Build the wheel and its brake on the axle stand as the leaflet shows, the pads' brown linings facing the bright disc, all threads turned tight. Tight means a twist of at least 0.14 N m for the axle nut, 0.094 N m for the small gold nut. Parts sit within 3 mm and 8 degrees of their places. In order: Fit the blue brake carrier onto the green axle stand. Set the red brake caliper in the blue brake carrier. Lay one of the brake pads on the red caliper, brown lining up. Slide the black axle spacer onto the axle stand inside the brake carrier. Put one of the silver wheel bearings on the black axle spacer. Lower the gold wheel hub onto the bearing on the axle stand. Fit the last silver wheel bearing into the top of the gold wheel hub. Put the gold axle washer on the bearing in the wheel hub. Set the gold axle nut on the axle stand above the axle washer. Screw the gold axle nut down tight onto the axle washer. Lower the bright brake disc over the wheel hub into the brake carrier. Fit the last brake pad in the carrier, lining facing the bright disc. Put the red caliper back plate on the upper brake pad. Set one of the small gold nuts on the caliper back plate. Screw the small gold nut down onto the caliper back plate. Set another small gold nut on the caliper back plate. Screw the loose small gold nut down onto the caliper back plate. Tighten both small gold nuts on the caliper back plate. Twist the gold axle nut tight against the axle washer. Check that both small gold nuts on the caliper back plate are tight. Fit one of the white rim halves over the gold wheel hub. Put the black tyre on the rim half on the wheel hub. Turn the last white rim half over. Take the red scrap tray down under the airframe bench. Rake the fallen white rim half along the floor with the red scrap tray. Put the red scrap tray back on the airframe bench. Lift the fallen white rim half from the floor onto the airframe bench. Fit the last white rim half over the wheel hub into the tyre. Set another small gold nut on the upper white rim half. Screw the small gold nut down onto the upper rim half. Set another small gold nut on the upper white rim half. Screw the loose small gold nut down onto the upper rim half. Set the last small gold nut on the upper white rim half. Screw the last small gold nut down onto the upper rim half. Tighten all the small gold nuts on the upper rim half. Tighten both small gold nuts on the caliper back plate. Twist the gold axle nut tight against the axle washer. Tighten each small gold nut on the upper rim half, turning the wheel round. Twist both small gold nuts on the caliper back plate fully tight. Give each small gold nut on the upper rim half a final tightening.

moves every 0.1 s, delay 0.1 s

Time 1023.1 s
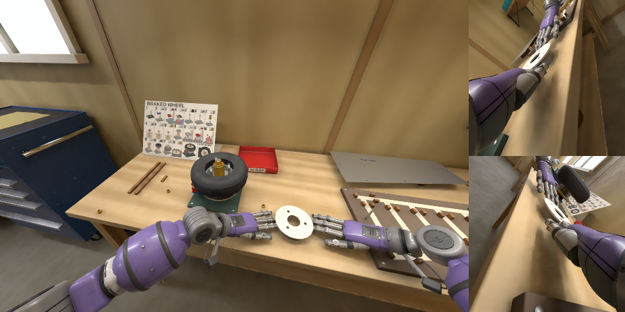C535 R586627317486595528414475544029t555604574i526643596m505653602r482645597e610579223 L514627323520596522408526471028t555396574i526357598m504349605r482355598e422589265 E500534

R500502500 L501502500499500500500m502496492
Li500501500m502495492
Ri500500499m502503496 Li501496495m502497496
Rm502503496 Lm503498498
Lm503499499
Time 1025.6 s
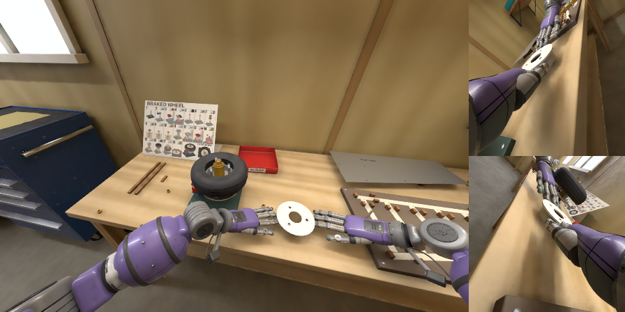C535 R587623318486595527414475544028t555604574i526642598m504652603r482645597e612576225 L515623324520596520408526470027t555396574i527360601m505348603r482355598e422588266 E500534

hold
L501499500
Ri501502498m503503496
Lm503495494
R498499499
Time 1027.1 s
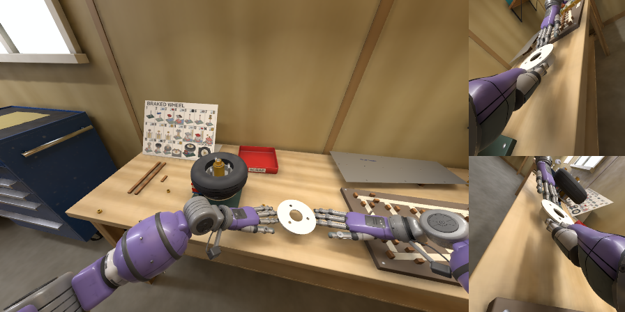C535 R587620317484597518413478544029t555604574i527643597m504653602r482645597e614574228 L515620322518597512409522465029t555396574i526360601m504346601r482355598e423587268 E500534

R499496500496499500500 L502495497497501501500m504498497
R499497499497499500500 L502496498498501500500
R499497499498498500500i500501499m503502497 L502496498498501500500m504497495
R498498499498498500500 Li501496495m504495493
Ri500500499m503503496 L501498499499501501500m503494492
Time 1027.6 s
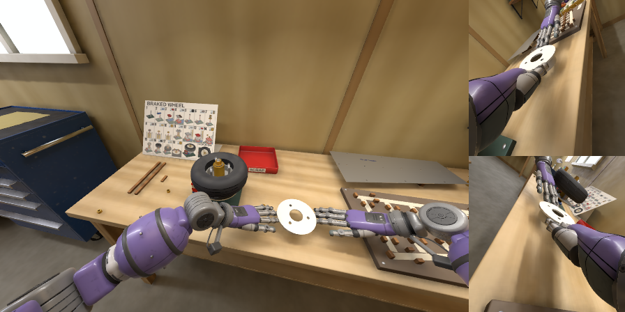C535 R587619317483598512413480544030t555604574i526643597m504654602r482645597e614572231 L515618320518598507409519463027t555396574i526360601m505348603r482355598e423586269 E500534

Ri501501499m503503496 L501499499i500501500m503495494
Ri501501499 Li500501500
Rm503503495 L502499499500501500500i500501500
Ri501501498m502502496 Li500495494
Li500496496m500500501
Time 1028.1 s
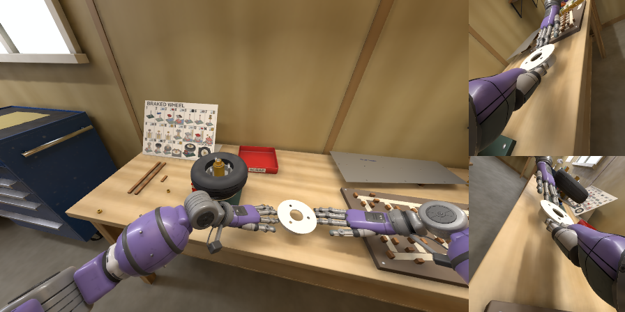C535 R587618317483598511412480544029t555604574i527643598m505653602r482645597e614572231 L515618320517598506409518463027t555396574i526362604m504346601r482355598e423586269 E500534

Ri500501498m502503496 Lm500501502
Rm502504495 L501499500i500497496m501500501
Li501497496m503498498
Ri500500501 Lm504497496
Li501497496m505497496
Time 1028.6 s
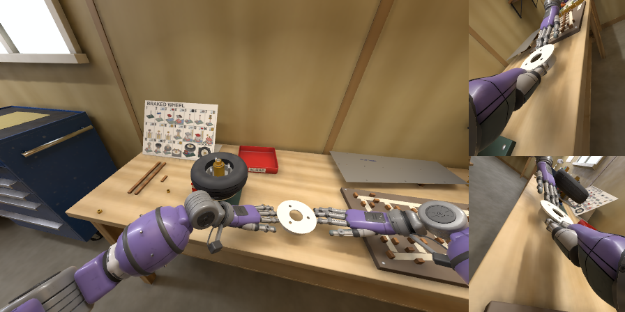C535 R587618317483598511412480544030t555604574i527644596m505654600r482645597e614572231 L515618320517598506409518463027t555396574i526360601m503349605r482355598e423586269 E500534

Lm506497496
Rm501503497 Li500497496m506497496
Li499497496m504496496
Rm501502498 Li498497496m502496496
Rm502501500 Lm500497496
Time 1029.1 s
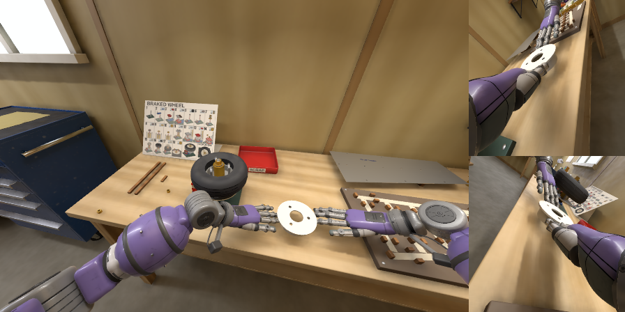C535 R587618317483598511412480544030t555604574i527643597m504654600r482645597e614572231 L515618320517598506409518463026t555396574i527361602m507349606r482355598e423586269 E500534

Rm502500501 Lm498497496
Ri500500499 Li501497496m497497496
Rm502501498 Li503497496m497496496
Ri500501498 Li504497496m498496496
Rm501501499 Li505497496m499497496
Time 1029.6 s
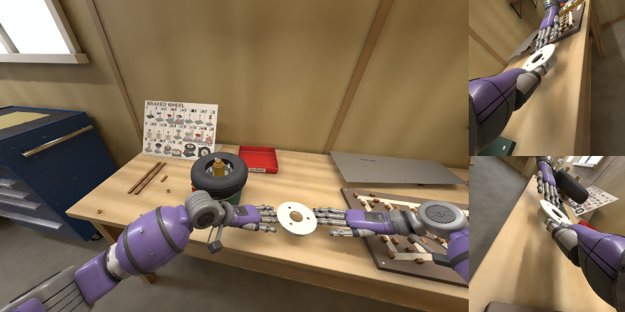C535 R587618317483598511412480544029t555604574i527642598m505654602r482645597e614572231 L515618320517598506409518463026t555396574i525361602m503349605r482355598e423586270 E500534

Rm501500501 Lm502497496
Ri500502498m501499501 Li502497496m504497496
Rm501499501 Li499496496m506496496
Rm500499500 Li496496496m506497496
Rm499499500 Li494496496m505497496
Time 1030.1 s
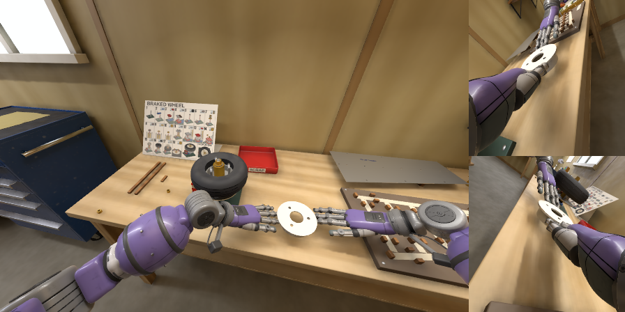C535 R587618317483598511412480543028t555604574i526642598m506652604r482645597e614572231 L515618320517598506409518463027t555396574i529361602m504347604r482355598e423586270 E500534

Rm499499500 Li493497496m504497495
Rm499503495 Li496497496m503497495
R500501501 L501501499i501497496m501497495
R499503500i501503497 L501502499i504497496m500498497
R499505500499500500500 L501504499499501500500i505497496m499499499
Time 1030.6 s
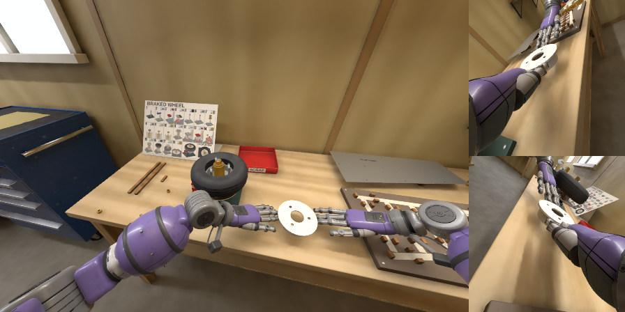C535 R587618317483598511412480543027t555604574i526642598m505650607r482645597e614572231 L515618320517598506409518463029t555396574i522358599m506346600r482355598e423586269 E500534

R499507499498500500500i502503496 L500506499498500501500m499502504
R499508500498500501500 L500508498498500501500i505497496m499503504
R499510500498500501500i502503496m500499500 L501508498498501501500i506497496m499504505
R499510500498500501500m500503496 L501508499498501501500i507497496m500502502
R499510499498500501500 L501508499498500501500i506497496m501498498
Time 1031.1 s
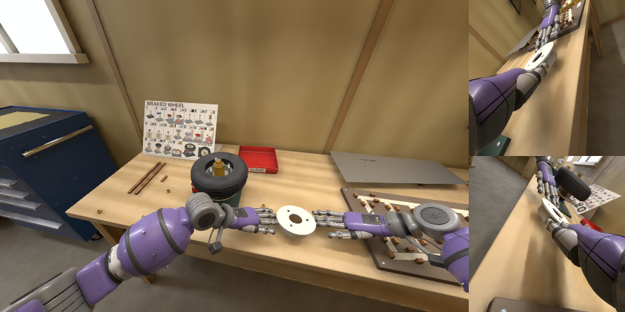C535 R587622316482598508412481544027t555604574i526643597m504649607r482645597e613574233 L515621320516599503409516462027t555396574i526359600m504350605r482355598e424587269 E500534

R499509499498500500500 L501508499i504497496m501497496
R499507499498499500500i502504496 L501507498499501500500i500497496
R499505500 L501505499499501500500i497497496
R498503500i503503496 Li494496496
Ri503502497 L501501499499500501500i493496496m500499499
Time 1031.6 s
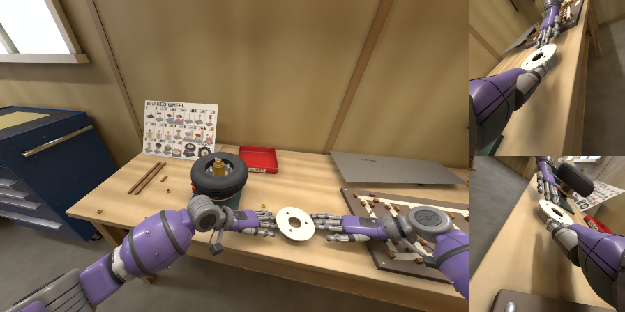C535 R587626316481598505412481544028t555604574i526644597m504650606r482645597e612575234 L515624319516599501409515462028t555396574i528359601m504347602r482355598e425587269 E500534

R499501500i503502497 L500501499i495497496
R501501500i502502497 L499501500i501497496
R503500500 L497501500i506497496m502500500
R505500500i500501499m500503495 L495500500i508497497m502500500
R507500501m500503495 L493500501i504497496m501500500
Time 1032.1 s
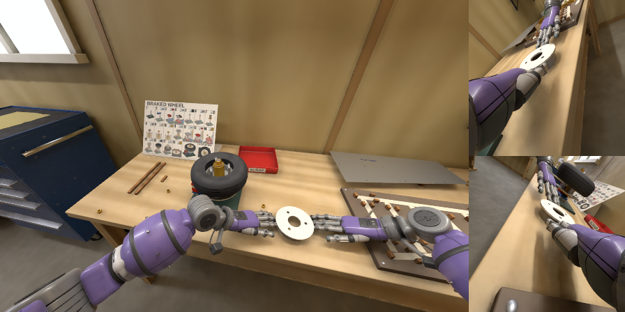C535 R587627316481598505412481544029t555604574i529645594m504651606r482645597e612575234 L514625319515599500409514462029t555396574i524357598m504346602r482355598e425587269 E500534

R507500501i499499502 L492500501i501497496
R507500500i498498503m500499500 L493500501i499497496m499500500
R506500500 L495500501i499499499
R504500500i499500500m500502498 L496500501i499501501
Rm500504496
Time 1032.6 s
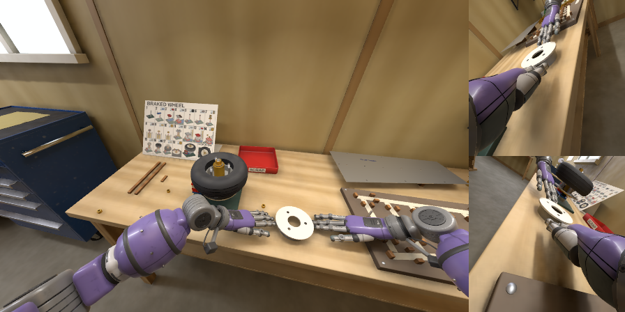C535 R591627316481598505412481544028t555604574i527645596m505649607r482645597e612575235 L511625320515599500409514462031t555396574i527353593m505347602r482355598e422586268 E500534

Rm500504495 Li500501502
Rm500503495 Li500502502
hold
Rm500504495
R500498500 L500498500
R500495500m500502497 L500496500
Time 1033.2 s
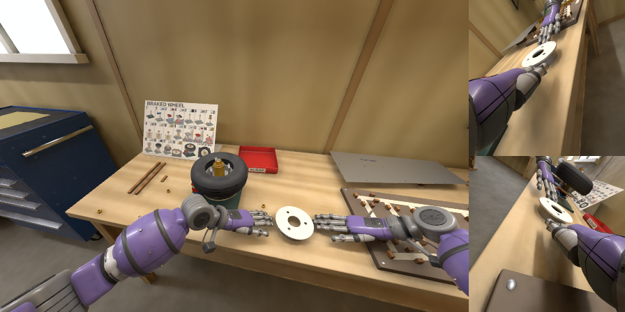C535 R591627316482598505412481544030t555604574i527645596m505653603r482645597e612575235 L511625320515599500409514462029t555396574i527357597m504347602r482355598e422586268 E500534

R501492500500499500500m500502497 L500493500501501500500
R501491501500498500500 L500492500501502500500
R501490503500496500500m500503497 L500490500501503500500
R501489504501494500500 L500490501501504499500
R502488505501492500500m500503496 L500489501502506499500
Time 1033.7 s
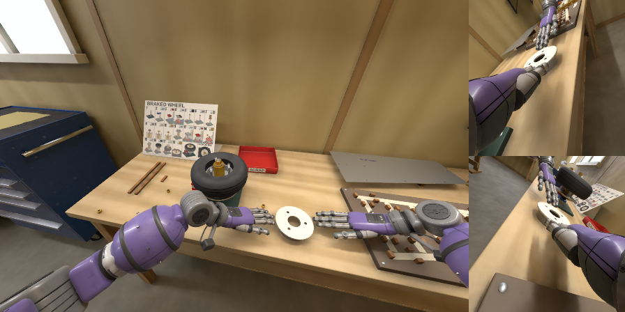C535 R591622317481598504410481540030t555604574i527645596m505654602r482645597e613573236 L511620320515599501407515465029t555396574i527357597m504347602r482355598e421585269 E500534

R501488506501490500500m500501499 L500490501502507499500
R501488508502488500500m500499501 L500489502502508499500
R501489509502487499500 L500491503502508499500
R501490509502487499500 L500491502503509499500
R500491508502488500500 L501493501503508499500
